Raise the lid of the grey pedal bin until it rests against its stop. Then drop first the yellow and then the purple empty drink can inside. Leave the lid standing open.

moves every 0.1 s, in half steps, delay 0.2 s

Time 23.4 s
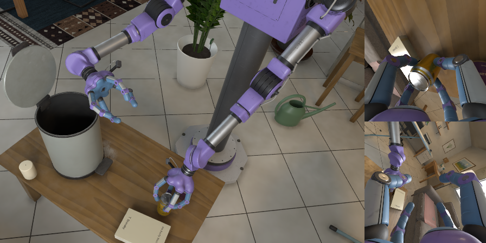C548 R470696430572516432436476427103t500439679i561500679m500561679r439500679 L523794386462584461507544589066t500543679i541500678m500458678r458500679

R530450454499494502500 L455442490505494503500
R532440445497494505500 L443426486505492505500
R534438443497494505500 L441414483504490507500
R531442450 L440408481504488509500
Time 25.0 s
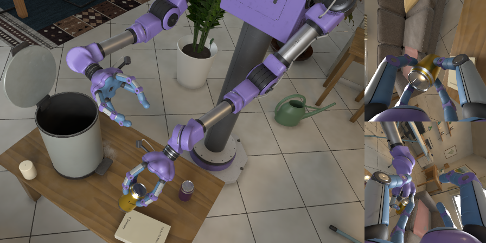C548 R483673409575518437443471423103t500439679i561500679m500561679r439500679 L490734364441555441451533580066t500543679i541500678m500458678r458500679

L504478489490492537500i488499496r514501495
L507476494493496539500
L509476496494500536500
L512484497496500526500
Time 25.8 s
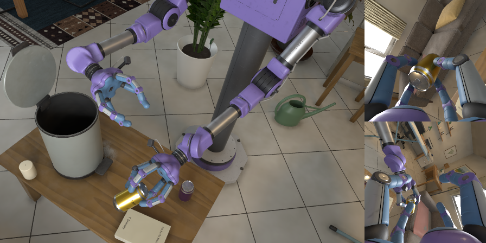C548 R483673410575518437443471423103t500439679i561500679m500561679r439500679 L492725361428522434436515575066t500543679i541500678m500458678r458500679

L504494501501504506500
L504494501500504508500
L504494501500504508500
L504494499500502508500
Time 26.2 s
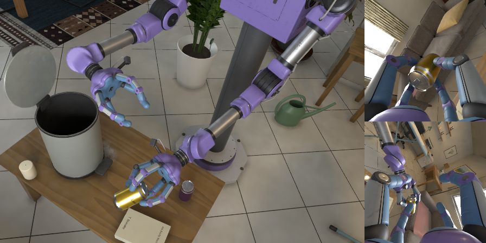C548 R483673409575518437443471423103t500439679i561500679m500561679r439500679 L492724361425518436437511577066t500543679i541500678m500458678r458500679

L506486501501506514500
L513478503502512524500
L518470506505518530500
L520466508507522531500t500490496i488500496m501512496
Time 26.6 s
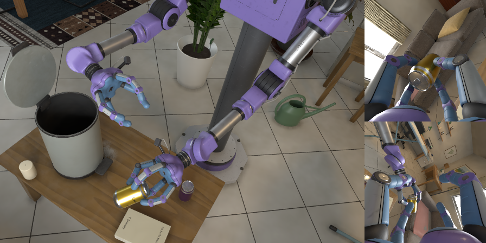C548 R483673409575518437443471423103t500439679i561500679m500561679r439500679 L494721362421510440440504580066t500543679i541500678m500458678r458500679

L521462512507524529500
L524462513508526527500
L522460515510530524500
L524458515511532522500
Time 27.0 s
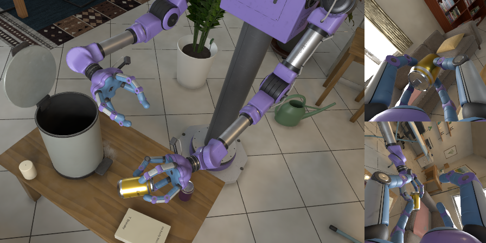C548 R483673410575518437443471423103t500439679i561500679m500561679r439500679 L498713365411496454455487588065t500542678i541500678m500458678r458500679

L524456517513532520500
L525454519515532519500
L523452521514534517500
L522452526513534513500
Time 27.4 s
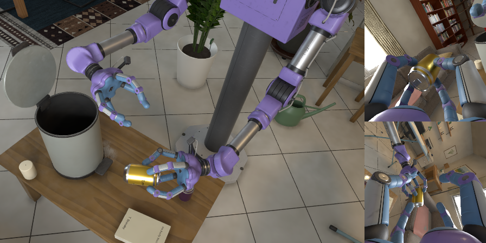C548 R483673410575518437443471423103t500439679i561500679m500561679r439500679 L503703369404486474479473594065t500542678i541500678m500458678r458500679

L521450528513534511500
L521450530515536511500
L520448532515536511500
L517448537514536509500
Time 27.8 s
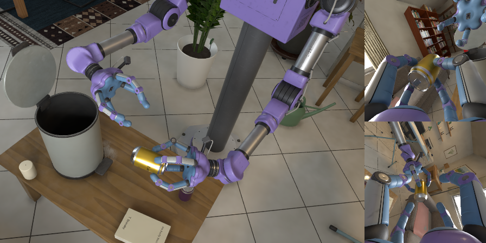C548 R483673410575518437443471423103t500439679i561500679m500561679r439500679 L507693376402479496505462592065t500542678i541500678m500457678r458500679

L513450538514534505500
L510458535511530504500
L508468527509522504500
L504478518505514503500
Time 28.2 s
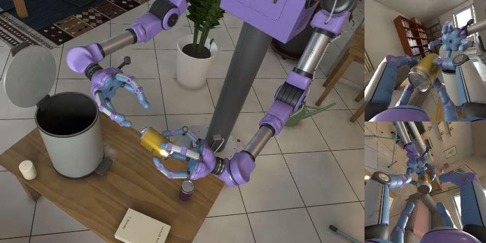C548 R483673409575518437443471423103t500439679i561500679m500561679r439500679 L510683385405475517527453584065t500542678i541500678m500457678r458500679

L502488510502508501500
L501494504
L500498500500502502500
hold
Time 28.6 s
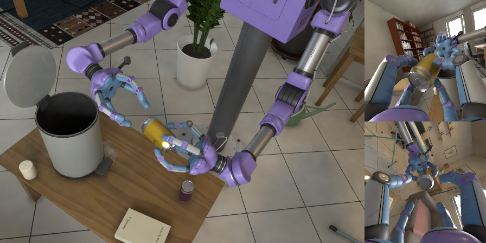C548 R483673409575518437443471423103t500439679i561500679m500561679r439500679 L511680387406474522533451581065t500542678i541500678m500457678r458500679

L500500500
R509502494
R524506480
R538510469t500511500i489500500m500489500r511500500
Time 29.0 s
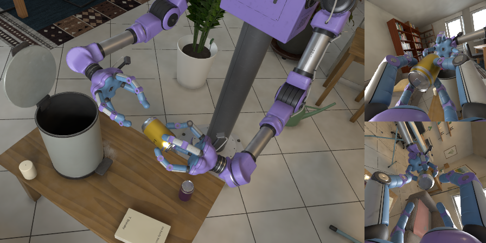C548 R484673409575518437443471423103t500439679i561500679m500561679r439500679 L511680387406473523534451581065t500542678i541500678m500457678r458500679

R545510463t500503500i496500500m500496500r504500500
R543510465t500503500i497500500m500497500r503500500
R540510468t500505500i496500500m500495500r505500500
R533508474t500505500m500495500r505500500
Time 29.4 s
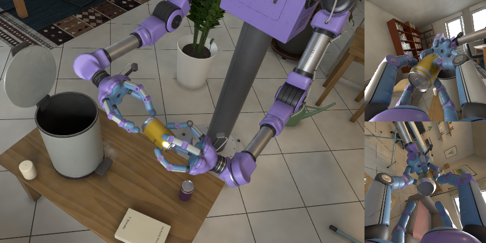C548 R492676402576518437443471423093t500444679i556500679m500556679r444500679 L511680387406473523534451581065t500542678i541500678m500457678r458500679

R526506478t500505500
R517504486t500501500i499500500m500499500r501500500
Rt500504499i494500499m500494499r506500499
Rt500501500i498500500m500499500r502500500
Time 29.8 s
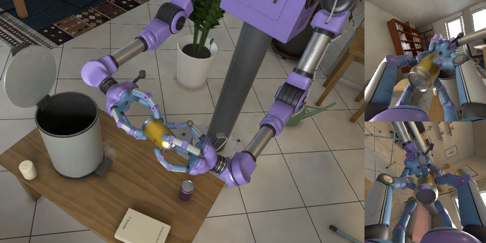C548 R498677397576518437443471423082t500449679i552500679m500551679r449500679 L511680387406473523534451581065t500542678i541500678m500457678r458500679

Rt500503499i496500499m500496499r504500499
Rt500503501i497500501m500497501r503500501
hold
Rt500503501i497500501m500497501r503500501
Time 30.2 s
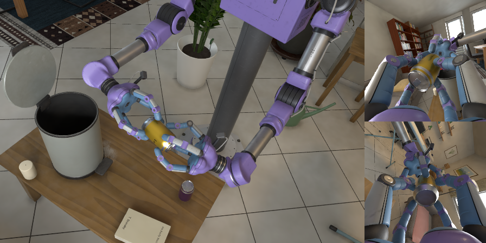C548 R498677397575518437443471423075t500452678i548500678m500548678r453500678 L511680387406473523534451581065t500542678i541500678m500457678r458500679

Rt500505500i495500500m500495500r505500500
Rt500506500i495500500m500495500r505500500
Rt500505500i495500500m500495500r505500500 Li489499497
Rt500505500i499500500m500495500r505500500
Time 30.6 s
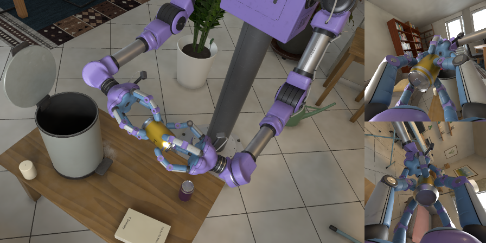C548 R498677397575518437443471423065t500458679i544500679m500543679r457500679 L511680387406473523534451581065t500542678i541500678m500458678r458500679

Rt500500499m500499500r505500500
Rt500502499i498500499m500498499r501500499
Rt500505498i492500498m500493498r505500498
Rt500509497i487500496m500488496r510500496
Rt500511497i484500495m500485495r514500495
hold
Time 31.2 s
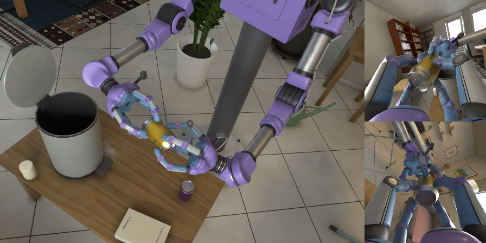C548 R498677397575518437443471423059t500461679i541500679m500540679r462500679 L511680387406473523534451581065t500542678i541500679m500458678r458500679

hold
Rm500486494
R500500498
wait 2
Lt500495498i494500498m500506498r507500497
Lt500500501i499500500m500501500r500500501
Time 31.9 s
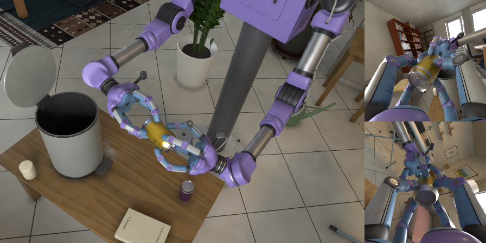C548 R498677397576518437443471423059t500461679i541500679m500540679r462500679 L511680387406473523534451581066t500542678i541500679m500457678r458499679

Lt500502500i502500500m500498500r498500500
Lt500504500i504500500m500496500r496500500
Lt500511500i512500500m500490500r488501500
Lt500516500i519500499m500482499r482501499
Li514500500m500487500r486501500
Lt500507500m500493500
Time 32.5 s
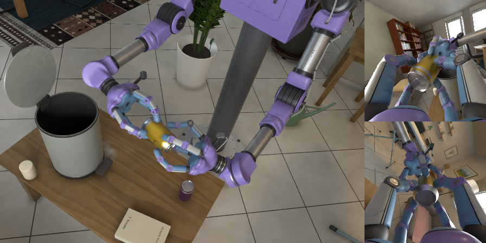C548 R498677397576518437443471423059t500461679i541500679m500540678r462500679 L511680387406473523534451581080t500550679i549500679m500450679r451500679

Lr498500500
hold
Rt500510496i485499495m501486495
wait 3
R492498508500500502500 L505500495499502496500
R474494520503500503500 L513502487500504490500
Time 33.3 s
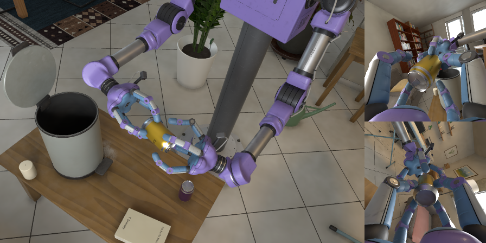C548 R498677397575518437443471423059t500461679i541500679m500540679r462500679 L511680387406473523534451581100t500560679i560500679m500440679r440500679

R453492536505502505500 L526504478499506480500
R433492548508504506500 L535508473498508472500
R419498556509506510500 L543522474497508468500
R412506555509508514500 L547542481496508466500
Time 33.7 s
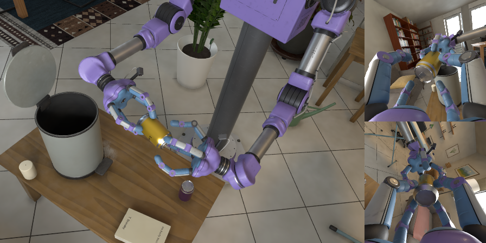C548 R491676402574522437443471423059t500461679i541500679m500540679r462500679 L515681384405483526531448580100t500560679i560500679m500440679r440500679

R410512554511512514500 L549562491496508464500
R408518554512514516500 L548578501498508466500
R407522552512516516500 L545590510499508467500
R409524552512516518500 L545596516499506469500
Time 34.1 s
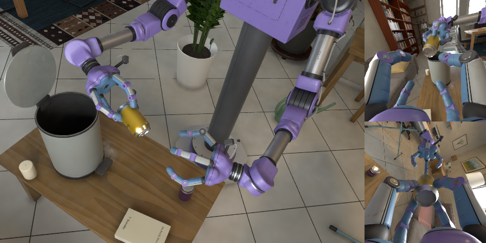C548 R472678414566534434440471425059t500461679i542500679m500540679r462500679 L525692381405508532522443579100t500560679i560500679m500440679r440500679

R411526551512516518500 L543594519497506470500
R411530551513516520500 L542594521497506470500
R411534551513518520500 L540596522499504471500
R413536551513518520500 L538596522498504474500
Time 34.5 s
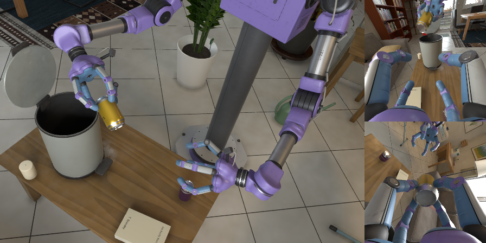C548 R452684425553548430435470430059t500461679i542500679m500540679r462500679 L535713385411529536513440579100t500560679i560500679m500440679r440500679

R415540551513518520500 L536596524498504474500
R419546550513518520500 L535596525498502472500
R425554548515518519500 L535598525498502472500
R430562545515516521500 L533596525496500474500
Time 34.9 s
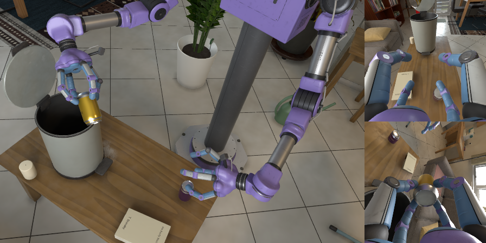C548 R433692436536561430431466435059t500461679i542500679m500540679r462500679 L543734390419546538503439579100t500560679i560500679m500440679r440500679

R443566538515514519500 L529598526496500474500
R456566531512512518500 L523600529496500474500
R465560525511512514500 L516594525495498477500
R474552520511510512500 L509584522495496479500
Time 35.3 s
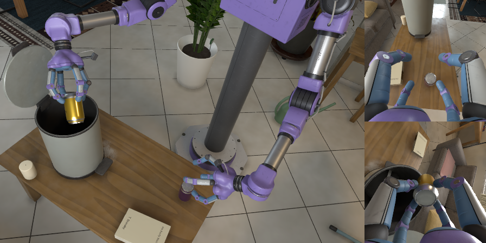C548 R419706445520572433429463439059t500461679i542500679m500540679r462500679 L550756396429560537492442581100t500560679i560500679m500440679r440500679

R481542517509506510500 L502566518494496483500
R486534511506504509500 L497546513495496489500
R492520508503504505500 L498526509496496493500
R497508503
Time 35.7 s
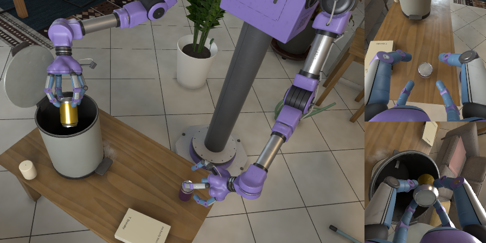C548 R413717450510577438429462441059t500461679i542500679m500540679r462500679 L552773400437570534483446582100t500560679i560500679m500440679r440500679

Rm501487496
R500500500
hold
Rt500505498i492499497m500493498r506500498 L498508500
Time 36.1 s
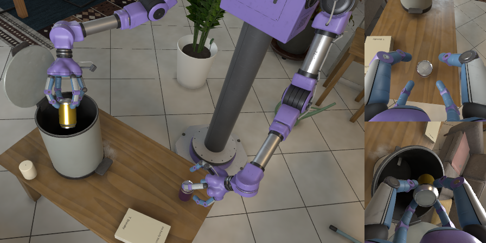C548 R412718450508578438429461441060t500461679i542500679m500540679r462500679 L552775400439572532481447583100t500560679i560500679m500440679r440500679

Rt500499500i499500500m500499500r500499500 L495522503497498497500
Rt500498500i502500500m500502500r498500500 L492538508494496493500
Rt500496500i504500500m500504500r496500500 L488550511494494491500
Rt500490499i510500499m500510499r489500499 L486552509492492492500
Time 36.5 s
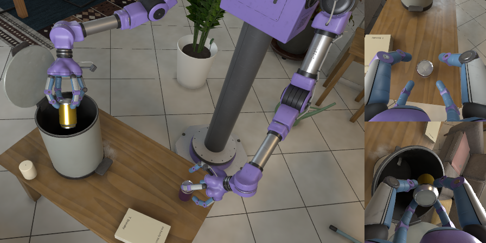C548 R412719450508578438429461441063t500459679i543500680m500541679r460500679 L551779401440574530478449583100t500560679i560500679m500440679r440500679

Rt500485499i514500499m500515499r485500500 L483546508492492492500
Rt500489500i509500500m500510500r488500500 L485540508492492492500t500495500i495500500m500504500r505500500
Rt500495500 L489534505492492492500
R500496500500502500500t500493500i507500500m500508500r491500500 L491530506492494494500i495500500m500505500r505500500
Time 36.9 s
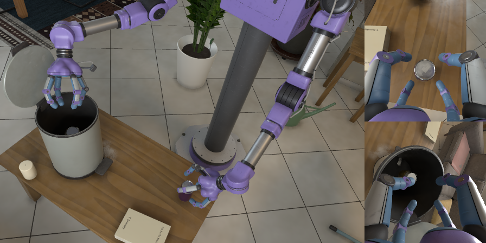C548 R412719450508578438429461441089t500445679i555500679m500554679r447500679 L548790403443579523471454584099t500559679i559500679m500441679r441500679

R500490502498506500500 L495522503493496496500t500495500i495500500m500504500r505500500
R501480504496514501500 L498514500i495500500m500504500r505500500
R502468508494522501500 Lt500496500i495500500m500504500r505500500
R510460508488522494500 Lt500496500i495500500m500504500r505500500
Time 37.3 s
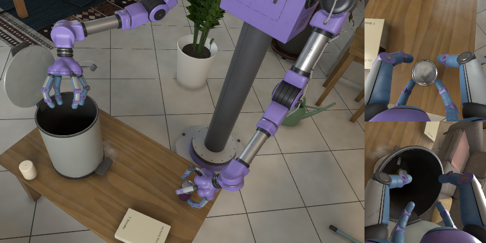C548 R412716451505578437426460446102t500439679i561500679m500561679r439500679 L547795403445582518467459585087t500552679i553500679m500446679r447500679

R520460508484518483500 Lt500496500i495500500m500504500r505500500
R526464504480512474500 Lt500496500i495500500m500504500r505500500
R534470498479504470500 Lt500496500i495500500m500504500r505500500
R542476494478498468500 Lt500496500i495500500m500504500r505500500
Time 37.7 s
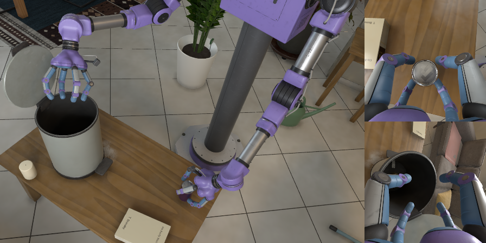C548 R415708452503571429416464461104t500438679i562500679m500562679r438500679 L547795403445582518467459585077t500548679i547500679m500450678r453500679

R547480491480494466500 Lt500496500i495500500m500499500r501500500
R551482490480492466500 Lt500496501i500501500r499500500
R553482488480490468500 Lt500499500i496500499m500502500r504500499
R553484488480490468500 Lt500496498i491501497m500508498r510500497
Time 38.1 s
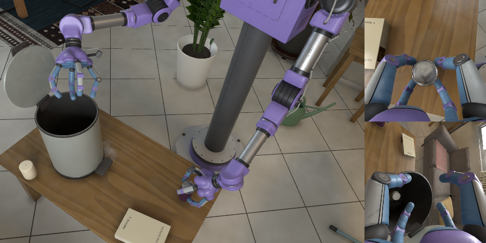C548 R426702450520557420410479463104t500438679i562500679m500562679r438500679 L547795403445582518467459585072t500544679i544499679m500452679r454500679

R552484486480490468500 Lt500494496i486500495m500514496r515500495
R554486485480490468500 Lt500492497i486500495m500513496r515500495
R556484485480492468500 L498500500m499510497r513499496
R555486487480492468500 Li491500497
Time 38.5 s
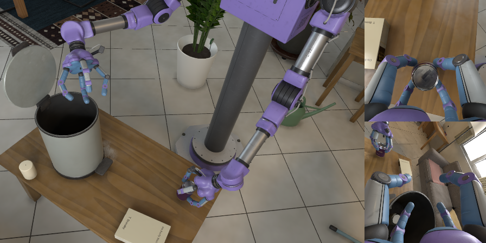C548 R438698447537538415409495458104t500438679i562500679m500562679r438500679 L547795403445582518467459585063t500540677i540500678m501458677r459501678

R555488487482490467500
R556488485482490467500
R556486485480490468500 Lm498507498
R556488487480490468500 Li491501497
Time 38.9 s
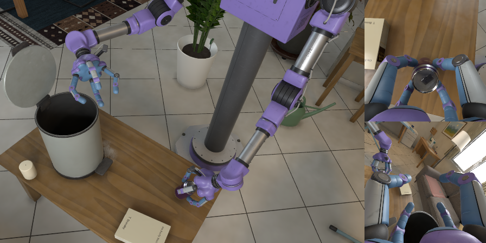C548 R450694444549516414413511452104t500438679i562500679m500562679r438500679 L547795403445582518467459585062t500540677i540500678m501458677r459500678

R556488485482492467500
R556486485482492467500
R558486484480492468500
R552490486483492469500
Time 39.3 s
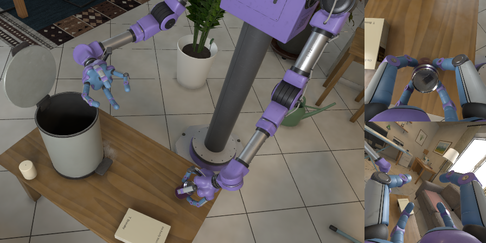C548 R462691441555492417420524445104t500438679i562500679m500562679r438500679 L547795403445582518467459585062t500540677i540500678m500458677r459500678

R546492487485492473500
R535492492487494480500
R523494495491496488500
R514496497496498493500
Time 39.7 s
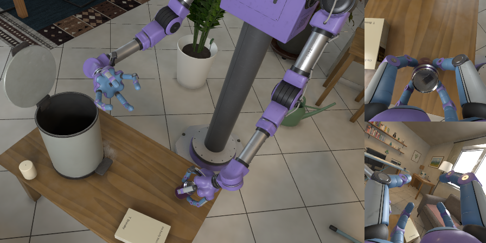C548 R472688438556472422429532438104t500438679i562500679m500562679r438500679 L547795403445582518467459585062t500540677i540500678m500458677r459500678

hold
hold
hold
R496506511497500505500 L500484498505502503500m497507498r512500496
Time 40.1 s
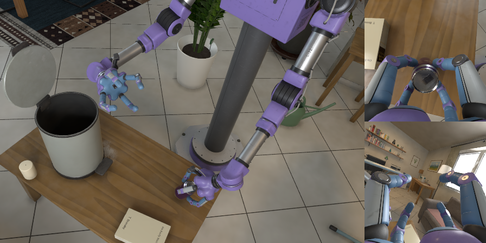C548 R474687438555469423431534436104t500438679i562500679m500562679r438500679 L547795403445582518467459585062t500540677i540500678m500458677r459500678

R491512523494498512500 L500464498510506506500
R486520536491498516500 L495440497515510511500
R483522543490498521500 L489422498518514516500
R484524545490498521500 L477408499521516518500
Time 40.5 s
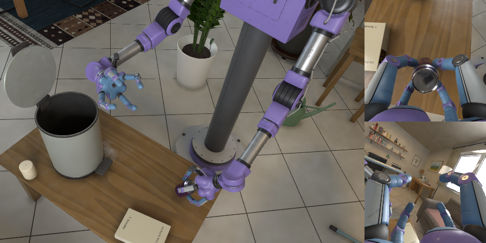C548 R472690442558470424429526435104t500438679i562500679m500562679r438500679 L546788404443578525472453584062t500540677i539500678m499458677r459501678

R483520541492496520500 L466404504519516518500
R487518532493496516500 L456404506519514518500
R491512523494498512500 L454408507517512519500
R496506511 L450408505517510519500i491502497
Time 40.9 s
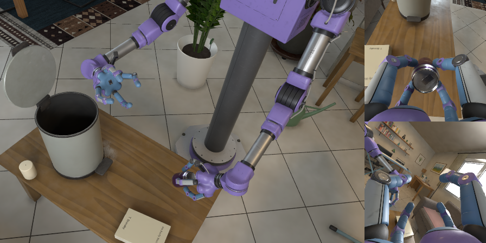C548 R469694451563474427427512433104t500438679i562500679m500562679r438500679 L539768405437566540487440579062t500540677i539500678m499458677r459501678

L451408509515510519500
L449408510515510519500
L449412512515510519500
R500500500 L448410514514510517500
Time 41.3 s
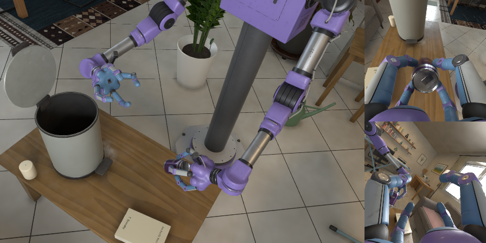C548 R469695453564474428427509432104t500438679i562500679m500562679r438500679 L529748407432553551501432573062t500540677i540500678m499458677r459501678

L448410516512510518500
L446410517512508518500
L448412516512508516500
L449412518512508516500
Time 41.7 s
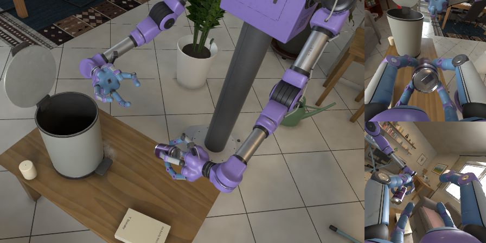C548 R469695453564474428427509432104t500438679i562500679m500562679r438500679 L518728410430539559514426566062t500540677i540500678m499458677r459501678

L450414522512508518500
L448416524512508518500
L447416529512508516500
L444418534511510514500
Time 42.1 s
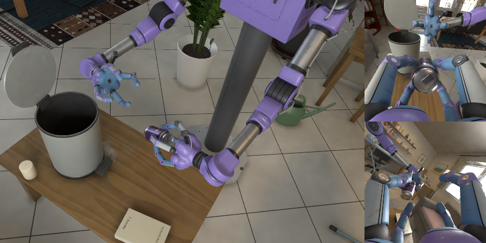C548 R469695453564474428427509432104t500438679i562500679m500562679r438500679 L506709415429526566527424559062t500540677i540500678m499458677r459501678

L445424537511508514500i492502497m499507498r513501495
L451434536509508514500
L459446534509506512500
L469462526506504507500
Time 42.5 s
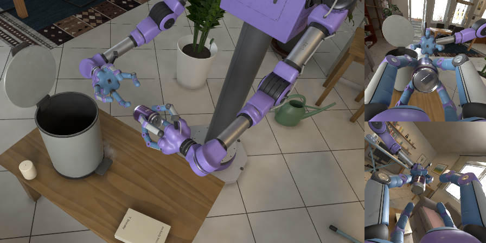C548 R469695453564474428427509432104t500438679i562500679m500562679r438500679 L495693423431514572538423551062t500540677i540500678m499458677r459501678

L480476519505502505500
L492488508
hold
hold
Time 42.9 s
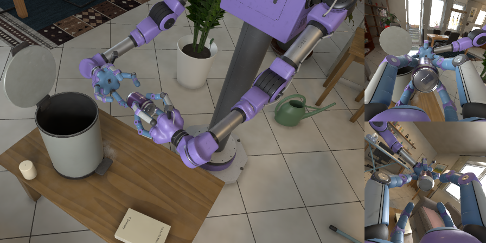C548 R469695453564474428427509432104t500438679i562500679m500562679r438500679 L490686427432508573542423547062t500540678i540501678m500458677r459501678

R512496483500498500500
R525490465t500506500i494500500m500494500r506500500
R535486455498498499500t500512500i488500500m500488500r512500500
R535488457498498499500t500504500i497500500m500497500r503500500
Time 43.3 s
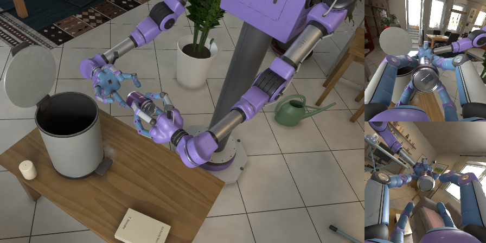C548 R471694449565474428428509431102t500439679i561500679m500561679r439500679 L490687427432508573542422547062t500540678i540501678m500458677r459501678

R534488459t500503499i494500499m500494499r506500499
R529488465t500503500i496500500m500496500r504500500 Li492502498m500506498
R525490474500500500500i495500499m500495499r505500499
R518492479t500506499i491500498m500492498r508500498
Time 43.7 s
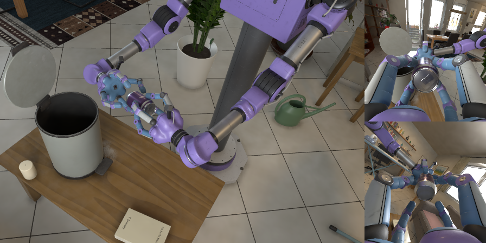C548 R478692440565473429429509431086t500447678i553500678m500553678r447500678 L491687427432508573542422547062t500540678i540501678m500458677r459501678

R509496488t500501500i499500500m500499500r501500500
R503498495t500502500i497500500m500497500r503500500
Rt500498501i503500502m500503502r497500502
Rt500502500i496500500m500497500r503500500
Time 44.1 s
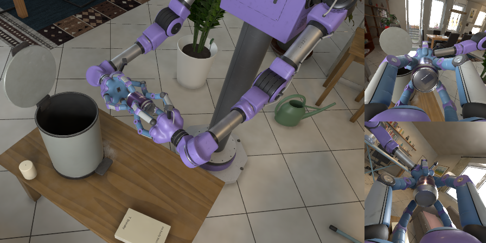C548 R481691438565473429429509431077t500451678i548500678m500548678r452500678 L490687427432508573542422547062t500540678i540501678m501458677r460501678

Rt500504501i497500501m500497501r503500501
Rt500504500i495500500m500496500r504500500
Rt500504500i496500500m500496500r504500500
Rt500505500i495500500m500495500r505500500
Ri495500500
